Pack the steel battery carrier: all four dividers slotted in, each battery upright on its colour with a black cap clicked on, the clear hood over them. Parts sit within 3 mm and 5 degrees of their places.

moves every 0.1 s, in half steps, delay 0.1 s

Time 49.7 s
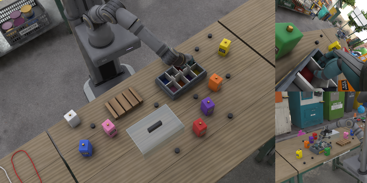C558 R531807473504600498578498562019t513524605i520555605m505555605e453729497

R498462499
R499452498
R498454499
R498470499
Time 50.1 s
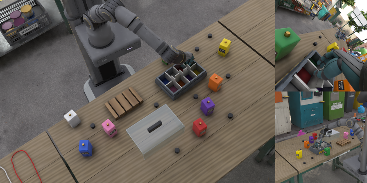C558 R531802473504600498578498562019t513524605i520555605m505555605e452728498

R500484500
hold
hold
hold
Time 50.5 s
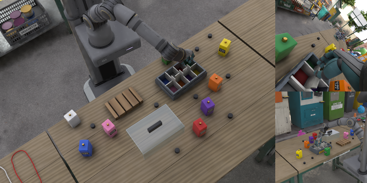C558 R531799473504600498578498562019t513524605i520555605m505555605e451727499

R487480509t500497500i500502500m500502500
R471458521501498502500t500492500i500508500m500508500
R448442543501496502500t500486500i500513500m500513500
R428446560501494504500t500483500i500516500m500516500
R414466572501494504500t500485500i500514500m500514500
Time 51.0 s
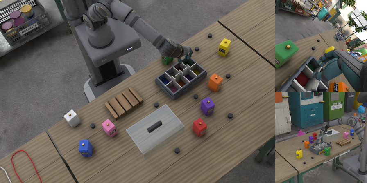C558 R527793476503600499578498563033t513517605i520562605m505562605e448722502

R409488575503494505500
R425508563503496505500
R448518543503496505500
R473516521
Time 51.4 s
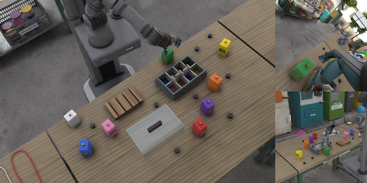C558 R514789488501600499576499565060t513503605i521576605m505576606e437712513

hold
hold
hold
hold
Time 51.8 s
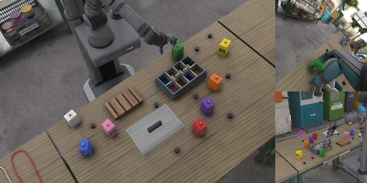C558 R509791492500600500575500566062t513502605i521576605m505576605e435711515

R510482503
R522468511500502500500
R548472522500504500500
R566494532
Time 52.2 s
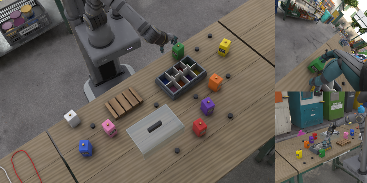C558 R511789492500600500575500566062t513502605i521576605m505576605e435711515

R564516530501504498500
R548528521
R522522511
R507512504500502500500
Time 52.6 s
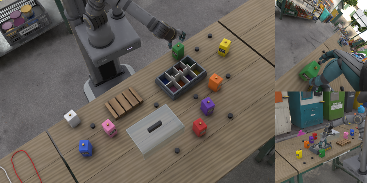C558 R520789497500600500576500565062t513502605i520576605m505576605e440713514

R500502500
hold
hold
R502514501
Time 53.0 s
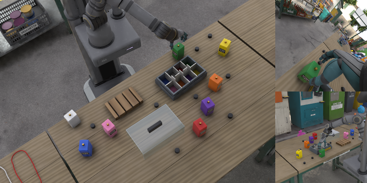C558 R522792498500600500577500564062t513502605i520576605m505576605e441714513

R505528504
R505540504
R504538501
R500526500
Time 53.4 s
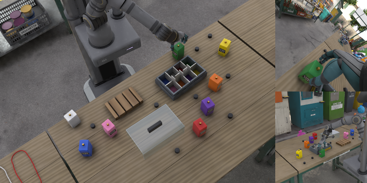C558 R523796499500600500577500564062t513502605i520576605m505576605e442715512

hold
hold
hold
Rt500502500i499497500m500497500
Rt500505500i499495500m500495500
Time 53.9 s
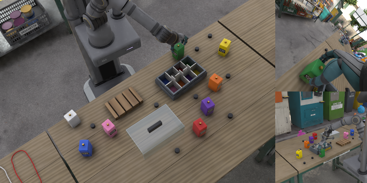C558 R523799499500600500577500564062t513502605i520576605m505576605e443716511

Ri500495500
Rt500504500i500495500m500495500
Rt500504500i500495500m500495500
Rt500504500i500495500m500495500
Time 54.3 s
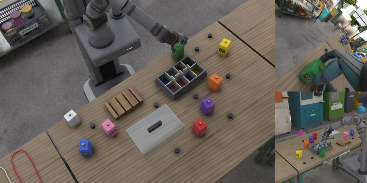C558 R523799499500600500577500564051t513507605i520570605m505570606e443716511

Rt500504500i500495500m500495500
Rt500502500i500499500m500499500
Rt500508500i500497500m500497499
Rt501514498i499495499m500495498
R499494498500502500500t501514498i499494499m500494498
R499472496500504500500t501515498i499492499m500492498
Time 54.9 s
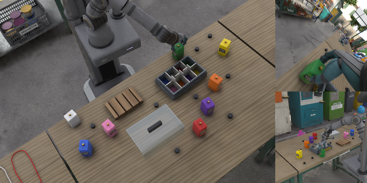C558 R523799499500600500577500564046t513509605i520568605m505568605e443716511

R500440494500510500500
R503404488500520500500
R507384483500534500500m500492499
R511392476501554498500
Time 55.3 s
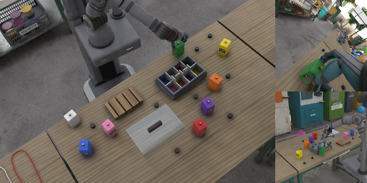C558 R523793498499600500579501561045t513510604i520567605m505568605e441714514

R516414467501572498500
R517450463500582500500
R520474460500588500500
R520492460500588500500
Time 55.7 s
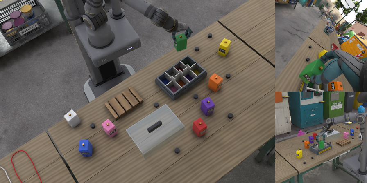C558 R526776494500600500595500531045t513510604i520567605m505567605e435710521

R520498460501590498500
R520500460501588498500
R520502460498588499500
R522502461498588499500
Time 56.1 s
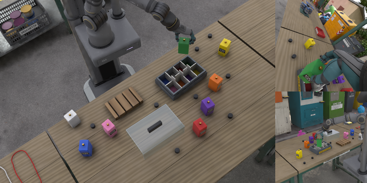C558 R530774486500600501596501471045t513510604i520567605m505567605e435710524

R522506463498586499500
R515514469498570499500
R509522478500548500500
R503520488500526500500
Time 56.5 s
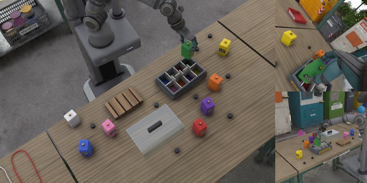C558 R534776480500600500569500428045t513510604i520567605m505567605e442711524

hold
Rt499514498
hold
hold
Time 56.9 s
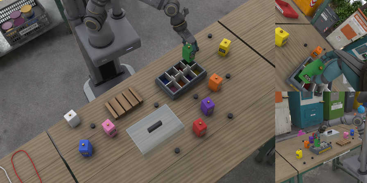C558 R534778479500600500561500421045t513510604i520567605m505567605e445713524

R499516498498498501500
R501536498497498503500
R501554498
R500560500
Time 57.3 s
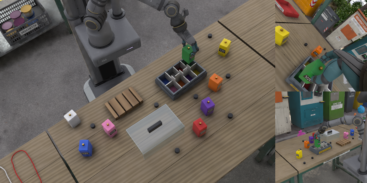C558 R534780478500600499561500421045t512509604i520567605m505567605e446713524

R498562499t502515498i500493499
R498562499
R498552499e524510505
R498540499
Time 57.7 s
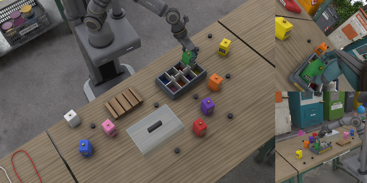C558 R535792478498600499561500421045t512509604i520567605m505567605e449715524

R498520499
hold
hold
R499500498t500511499i500495500m500494499
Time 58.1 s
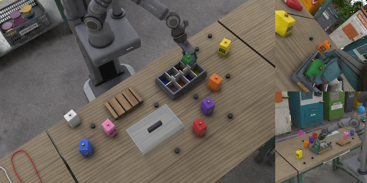C558 R535798479499600499561500421045t513509604i520567605m505567605e452716525

Rt500504500i500498500m500498500
Rt500499500i500501500m500501500
Rt500499500i500501500
Rt500499500i500502500m500502500
Rt500498500i500503500m500503500
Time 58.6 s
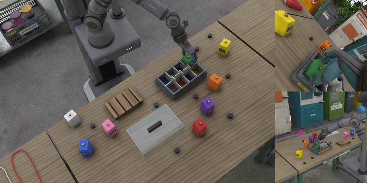C558 R535798479499600499561500421049t513507604i520568605m505569606e452716525

Rt500496500i500506500m500506500
hold
Rt500499500
hold
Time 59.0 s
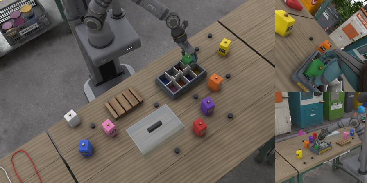C558 R535798478499600499561500421058t513504604i520574605m505574606e452716525

R498494499
R498468499
R492444493
R457442468
R416460439500498500500
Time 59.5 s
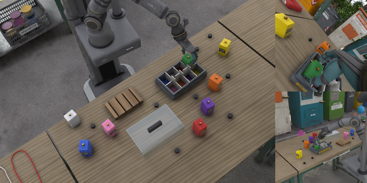C558 R535794479499600499562500421058t513504604i520574605m505575606e450715525

R383482417
R370492411502498501500
R369498409502498501500
R369498409
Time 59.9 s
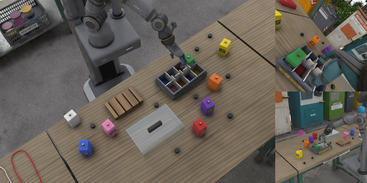C558 R520789468499600499562500422058t513504604i520574605m505575606e438710524

R370500409500496500500
R370500409
R370500409500496500500
R370498409500496500500
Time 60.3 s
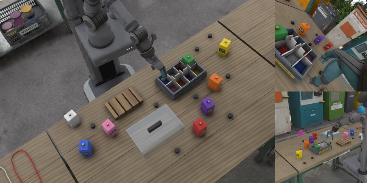C558 R494789451499600500564500423058t513504604i520574605m505575606e429708523

R367500414
R362500423500496500500
R356500438
R351500454500496500500
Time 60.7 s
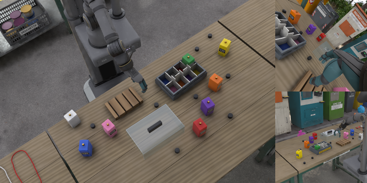C558 R471789436500600500565500424058t513504604i520574605m505575606e426708520

R350500466
R350500470500496500500
R357500468500496500500
R366502460
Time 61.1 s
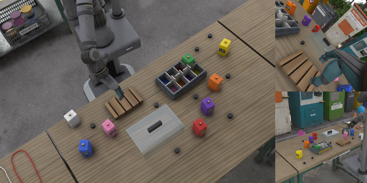C558 R448788429500600500566500425058t513504604i520574605m505575606e422709517

R376502453
R384504449499498502500
R388502448499496502500
R389504446
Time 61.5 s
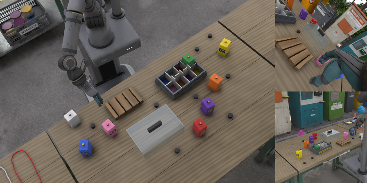C558 R422789421500600500567500426058t513504604i520574605m505575606e419712509

R389502446500498500500
R393504447500498500500
R411510457
R434516468
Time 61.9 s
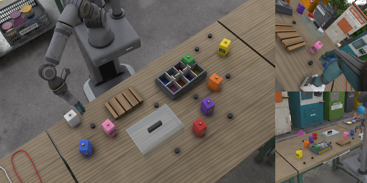C558 R402789412500600500569500427058t513504604i520574605m505575606e414719496

R463514483500500500500
R484506491
hold
hold
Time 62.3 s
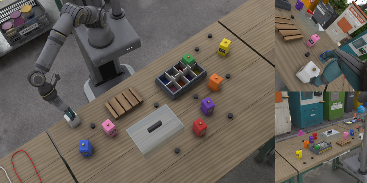C558 R393791408500600500569500428058t513504604i520574605m505575606e409724490

R502500501
R502502501e507502498
R504516501
R504532501500502500500
R504542501
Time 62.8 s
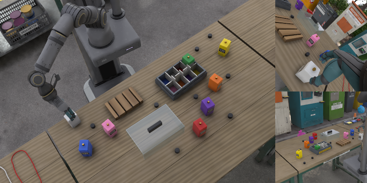C558 R393792408500600500569500428058t513504604i520574605m505575606e410724490

R501540502
R502526501
hold
hold
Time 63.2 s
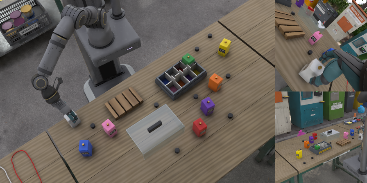C558 R394799408500600500569500427058t513504604i520574605m505575606e410725489

R500500500
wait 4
R502500501
hold
hold
hold
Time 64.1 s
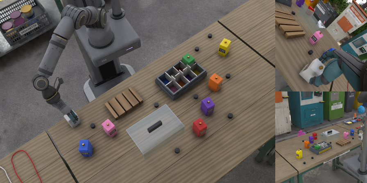C558 R394799408500600500569500427058t513504604i520574605m505575606e410725489

Rt500504500i500497500m500497500
Rt500506500i500495500m500495500
Rt500506500i500495500
Rt500505500i500495500m500495500
Rt500505500i500495500m500495500
Ri500495500m500495500
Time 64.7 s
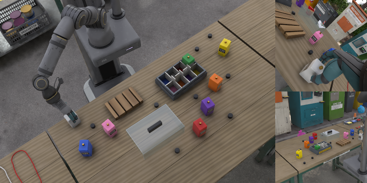C558 R394799408500600500569500427047t513510604i520569605m505569606e410725489

Rt500504500i500495500m500494500
Rt500504500i500495500m500494500
Rt499500500i499500500m500497500
Rt500504500i499498500m500498499
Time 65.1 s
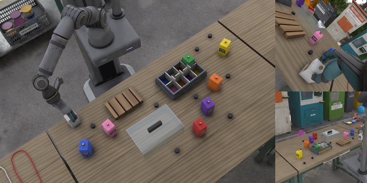C558 R394799408500600500569500427038t513513604i520564605m505564606e410725489

Rt500510498i499496499m500496498
Rt501515498i500493499m500494498
R502496501t501513498
R513476504500496500500t501514498i499492499m500492498
R528454510500490500500
R559438526500478500500
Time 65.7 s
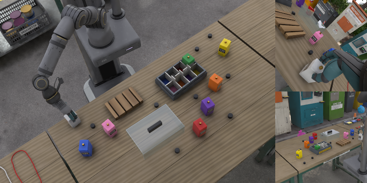C558 R394799409500600500569500428036t513515604i520563605m506563605e410725489

R584434540500470500500
R605434548500464500500
R610434550500462500500
R612436550500460500500
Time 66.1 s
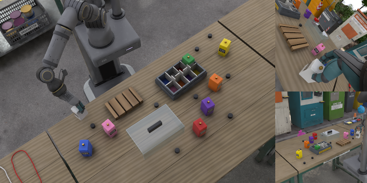C558 R407788414500600500579500439035t513515605i520562605m506562605e414719496

R614440553502460501500
R619450554502458501500
R627462559502456501500
R636478561501452498500
